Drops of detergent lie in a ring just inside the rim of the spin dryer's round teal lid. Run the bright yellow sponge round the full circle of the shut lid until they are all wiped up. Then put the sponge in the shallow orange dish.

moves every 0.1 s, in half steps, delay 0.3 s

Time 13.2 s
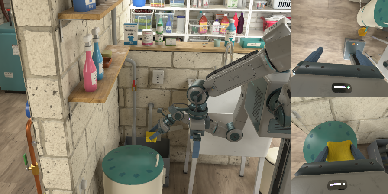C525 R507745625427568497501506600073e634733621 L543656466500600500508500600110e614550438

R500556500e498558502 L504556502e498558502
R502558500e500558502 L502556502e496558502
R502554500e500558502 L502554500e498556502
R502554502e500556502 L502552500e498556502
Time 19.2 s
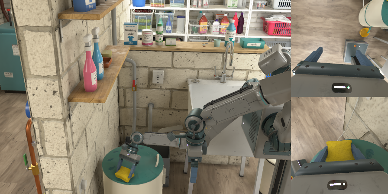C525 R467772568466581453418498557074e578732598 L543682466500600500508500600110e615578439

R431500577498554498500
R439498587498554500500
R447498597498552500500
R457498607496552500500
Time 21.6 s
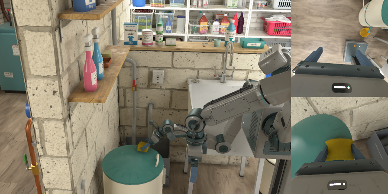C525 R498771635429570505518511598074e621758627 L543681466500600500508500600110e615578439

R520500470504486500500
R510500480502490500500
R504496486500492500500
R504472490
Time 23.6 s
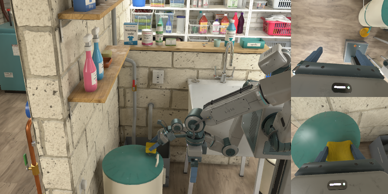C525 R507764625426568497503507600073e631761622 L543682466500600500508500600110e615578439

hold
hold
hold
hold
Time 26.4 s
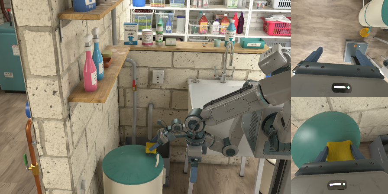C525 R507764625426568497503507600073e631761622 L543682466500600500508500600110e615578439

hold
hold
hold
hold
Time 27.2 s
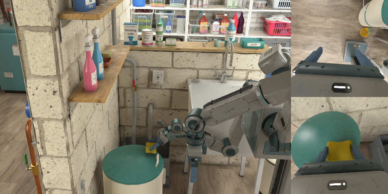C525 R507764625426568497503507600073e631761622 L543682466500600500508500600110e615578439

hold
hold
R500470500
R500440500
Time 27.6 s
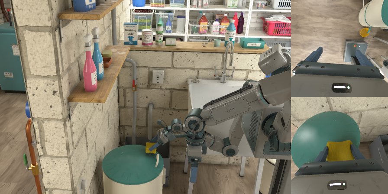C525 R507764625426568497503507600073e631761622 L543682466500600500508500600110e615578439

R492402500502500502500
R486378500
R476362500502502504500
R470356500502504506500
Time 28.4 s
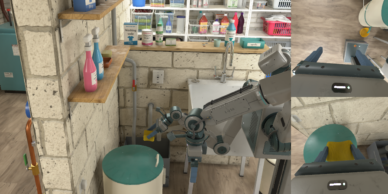C525 R503739625425566499504506600073e618758622 L543682466500600500508500600110e615578439

R464354500
R464354500504504506500
R464354500504504508500
R466354500504504508500
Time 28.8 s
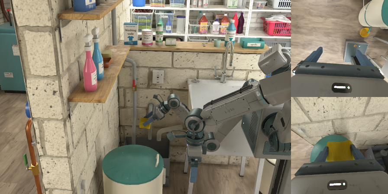C525 R497716625422563502506504600073e601751620 L543682466500600500508500600110e615578439

R466352500504504508500
R468352500502504508500
R468352500504504508500
R470352500504504508500
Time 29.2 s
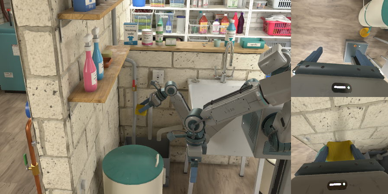C525 R491694625420560505508502600073e584739619 L543682466500600500508500600110e615578439

R474352500504504508500
R476350500
R478350500502502508500
R482350498
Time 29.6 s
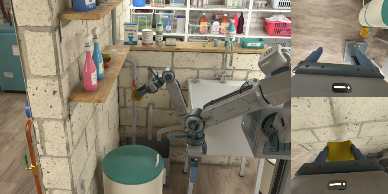C525 R486671625418557508510501600073e569724617 L543682466500600500508500600110e615578439

R484350498500500506500
R488350498500500506500
R490350498500502506500
R492350498500502506500
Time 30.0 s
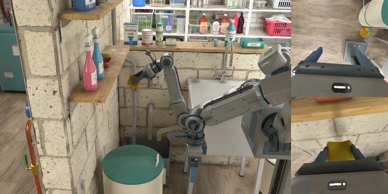C525 R482648624417554509511500599073e558706616 L543682466500600500508500600110e615578439

R480352498500502506500
R464362500
R434388507500500494500
R406418511498500482500
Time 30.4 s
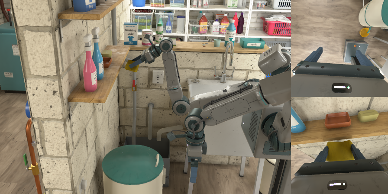C525 R480626623415552510511500599073e551686616 L543682466500600500508500600110e615578439

R386452515498500476500
R378476515496500474500
R394492513496500478500
R418496511498500484500
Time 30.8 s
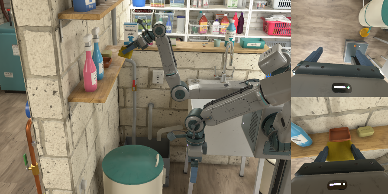C525 R469608624418556510512500599073e548664617 L543682466500600500508500600110e615578439

R452500509498500490500
hold
R492500504
hold
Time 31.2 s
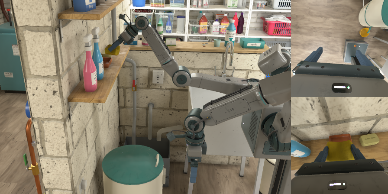C525 R452607625425566509512500599073e550643618 L543682466500600500508500600110e615578439

hold
hold
R478508504500498502500
R454520509500496504500
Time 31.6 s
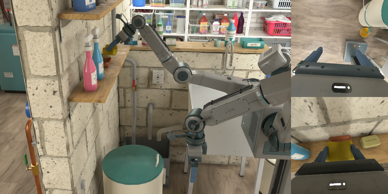C525 R450607626426567509512500599073e551638618 L543682466500600500508500600110e615578439

R436532511502496506500
R436538513500496506500
R452542511500496502500
R472542506500498500500
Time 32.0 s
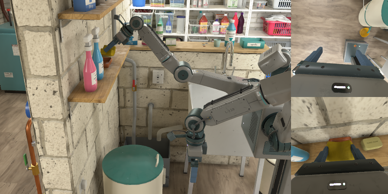C525 R446609626425566508511500599073e551637619 L543682466500600500508500600110e615578439

R488544504500500496500
R496544502500500496500
R498532502
hold
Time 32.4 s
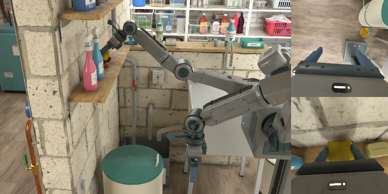C525 R438615627425565507509500600073e552634619 L543682466500600500508500600110e615578439

hold
hold
R506496502
hold
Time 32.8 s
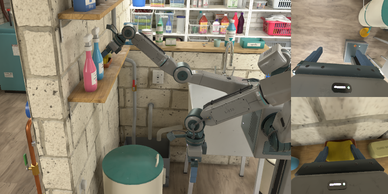C525 R437621627426567507509500600073e551638619 L543682466500600500508500600110e615578439

hold
hold
hold
R506498504
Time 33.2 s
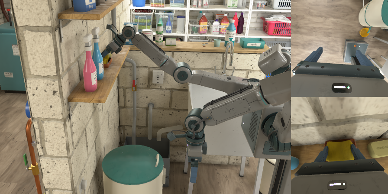C525 R437621627426567507509500600073e551638619 L543682466500600500508500600110e615578439

hold
hold
hold
hold
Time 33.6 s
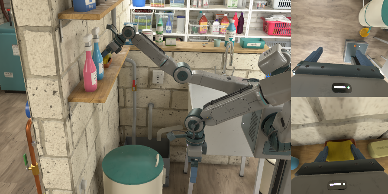C525 R437621627426567507509500600073e551638619 L543682466500600500508500600110e615578439

R504496502500500500530
hold
hold
hold
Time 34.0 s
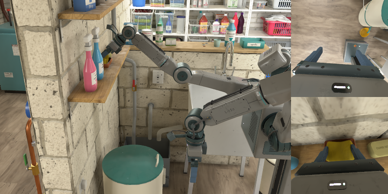C525 R437621628426567507509500600073e551638620 L543682466500600500508500600110e615578439

hold
hold
R508488500
R518468500
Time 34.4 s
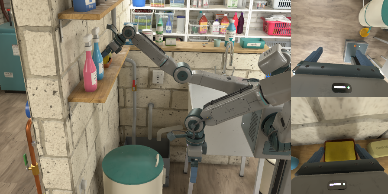C525 R437621628426567507509500600103e551638620 L543682466500600500508500600110e615578439

R534452498
R556444495
R580450493
R598458493
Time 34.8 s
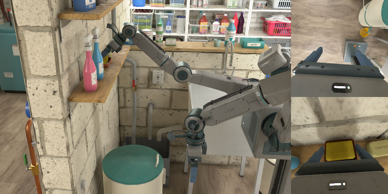C525 R438618628426567507509500600103e551637619 L543682466500600500508500600110e615578439

R600466493
R590476495
R566484495
R540490498
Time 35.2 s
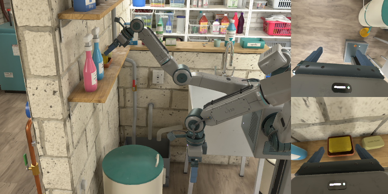C525 R450611626426566507509500600103e550641619 L543682466500600500508500600110e615578439

hold
hold
R504498502
hold
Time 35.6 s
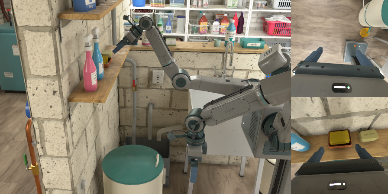C525 R460608626426567507509500600103e549648619 L543682466500600500508500600110e615578439

hold
hold
hold
hold
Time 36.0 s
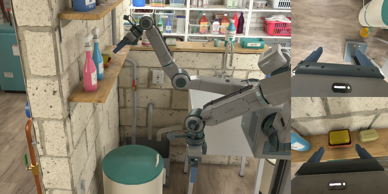C525 R460608626426567507509500600103e549648619 L543682466500600500508500600110e615578439

hold
hold
hold
hold
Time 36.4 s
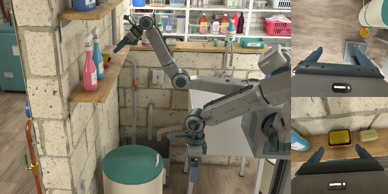C525 R460608626426567507509500600103e549648619 L543682466500600500508500600110e615578439

hold
hold
hold
hold
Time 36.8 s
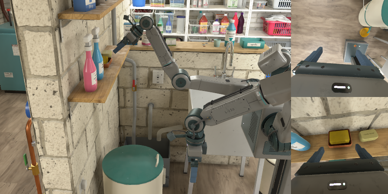C525 R460608626426567507509500600103e549648619 L543682466500600500508500600110e615578439

hold
hold
hold
hold
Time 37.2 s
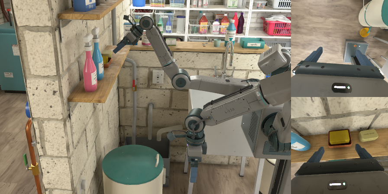C525 R460608626426567507509500600103e549648619 L543682466500600500508500600110e615578439

done
